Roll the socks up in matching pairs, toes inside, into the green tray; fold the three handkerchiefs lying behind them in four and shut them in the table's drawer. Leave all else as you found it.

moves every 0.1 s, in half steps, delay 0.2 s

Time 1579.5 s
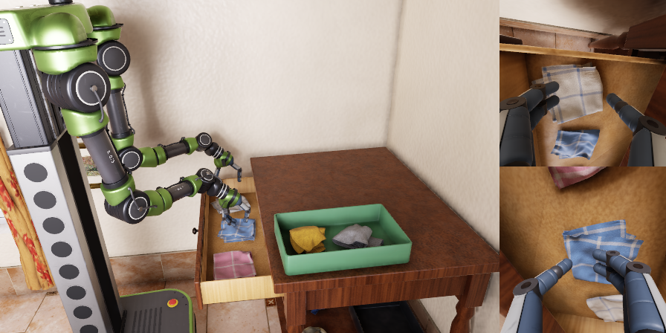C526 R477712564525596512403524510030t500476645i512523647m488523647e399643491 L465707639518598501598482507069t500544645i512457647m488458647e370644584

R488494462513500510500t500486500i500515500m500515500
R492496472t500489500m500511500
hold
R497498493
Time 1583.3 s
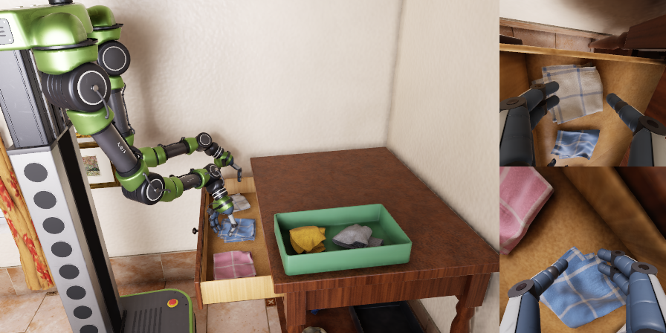C526 R461722561493599490418500557043t500469646i512530647m488529647e408638507 L465707639518598501598482507069t500544645i512457647m488458647e370644584

R500514500
R500514500
R500514500
R500514500
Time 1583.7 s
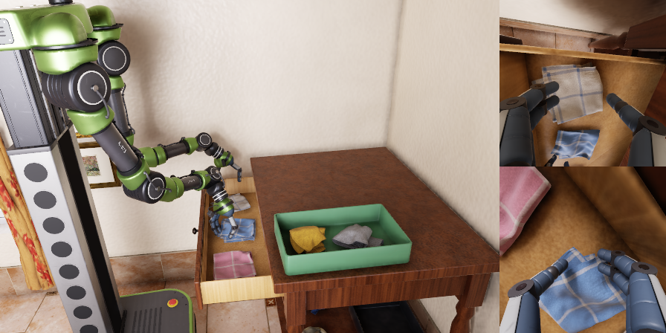C526 R461724562493599490418500557043t500469646i512530647m488529647e409637508 L465707639518598501598482507069t500544645i512457647m488458647e370644584

R500510500
hold
R500502498500500502500
hold
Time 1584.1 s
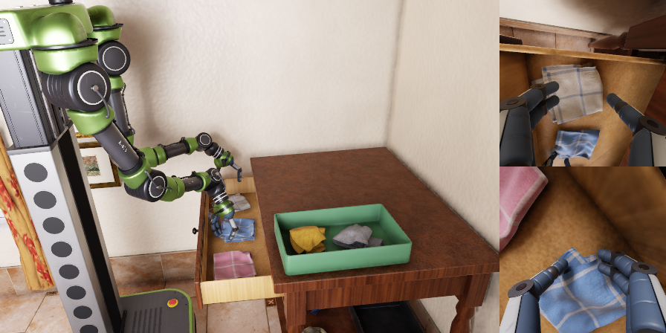C526 R461727562493599491418500557043t500469646i512530647m488529647e409636510 L465707639518598501598482507069t500544645i512457647m488458647e370644584

hold
R498500498
Rm500501500
hold
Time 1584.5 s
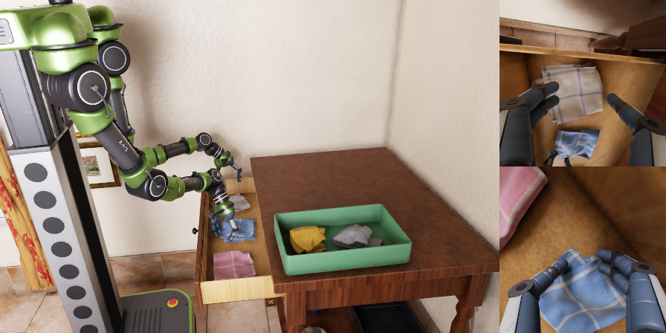C526 R461727562492599490418499557043t500469646i512530647m488530647e410636510 L465707639518598501598482507069t500544645i512457647m488458647e370644584

R498502498
hold
Rm500501500
R498502498
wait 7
Rm500502501
hold
hold
R499500496500494498500t500503499i500497499m500498500
R501500494500488498500t500511497i500491498m500492499
R501502492500484498500t500522493i500483496m500484496
R502500490500480500500t500523492i500482495m500481495
R502500490500478500500t500495503i500502502m500501502
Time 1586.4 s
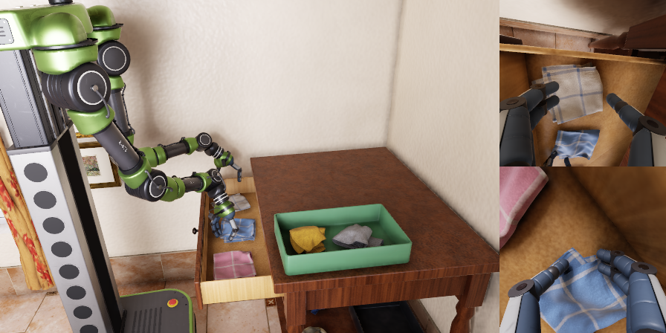C526 R461727562492599491416499555038t500473645i512527646m488528646e409637509 L465707639518598501598482507069t500544645i512457647m488458647e370644584

R502498490500476500500t500489505i500507503m500506503
R502498490500474500500t500487506
R502500490500474500500t500497502i500502501m500503501
R502500490500472500500t500505499i500496499m500497500
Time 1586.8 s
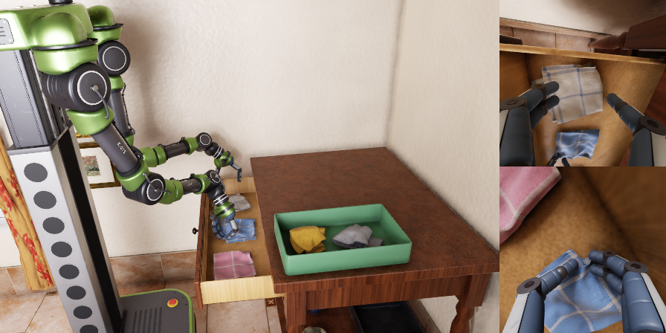C526 R462727561494599490411499545021t500481644i512519645m488519645e408638507 L465707639518598501598482507069t500544645i512457647m488458647e370644584

R502500490500470500500t500513496i500490498m500491498
R502502490500466500500t500520491i500484495m500484495
R502500490500464498500t500522489i500481493m500481493
R501500492500462498500t500514493i500487495m500487495
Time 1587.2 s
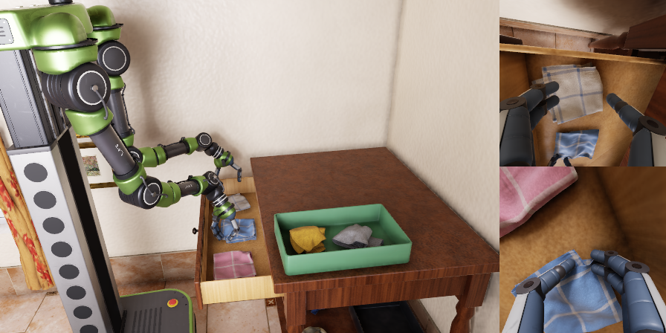C526 R462727559495599489405499532018t500483644i512518645m488518645e406639503 L465707639518598501598482507069t500544645i512457647m488458647e370644584

R501498492500462498500t500485508i500510505m500510505
R501498494500472500500
hold
Ri500505501m500507502
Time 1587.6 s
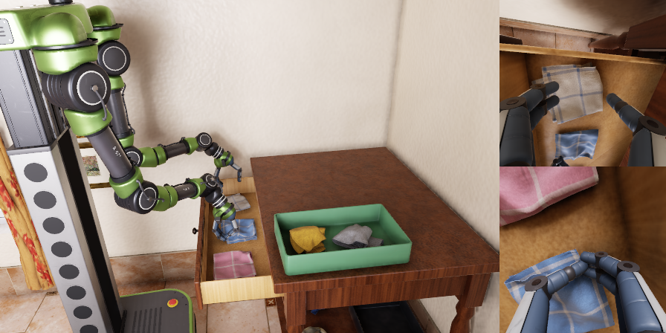C526 R463728558498599488401499512000t500497638i512506642m488506642e404641499 L465707639518598501598482507069t500544645i512457647m488458647e370644584

Rm500506501
Rm500506502
R498498498t500498500
hold
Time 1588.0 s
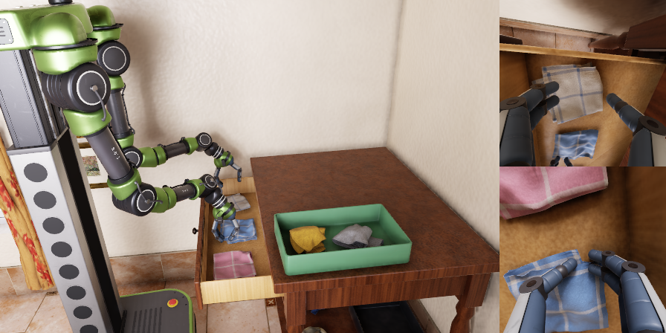C526 R463727558498599488400499505016t500483645i512517647m488515646e403641497 L465707639518598501598482507069t500544645i512457647m488458647e370644584

R498500498t500498500
Rt500499500
R498498500t500497500i500504500m500507501
R498494500m500508501
R498490500m500508500
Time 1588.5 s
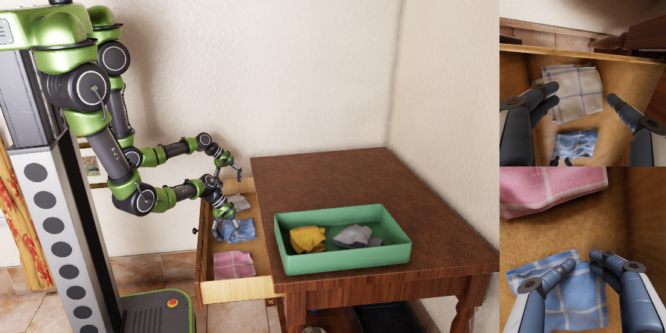C526 R463727558498599488400499505020t500481645i512517646m488518647e403641497 L465707639518598501598482507069t500544645i512457647m488458647e370644584

R498484498
R498478498t500493500i500507500m500506499
R500476498502500498500t500484500i500515500m500512499
R500474498504500499500t500482500i500518500m500514500
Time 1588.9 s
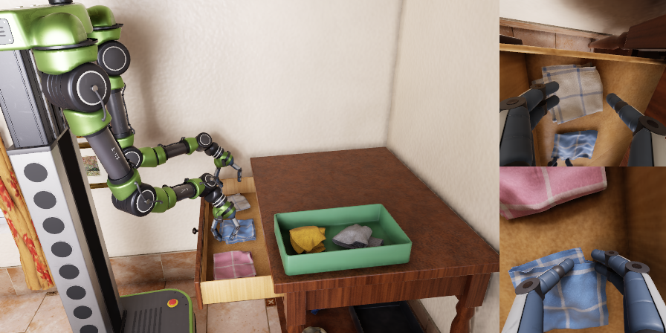C526 R463726558498599488400499505028t500478645i512521646m488525647e402641497 L465707639518598501598482507069t500544645i512457647m488458647e370644584

R502474498507500497500
R504474499509500497500
R504476499510500498500
R506478499510500498500
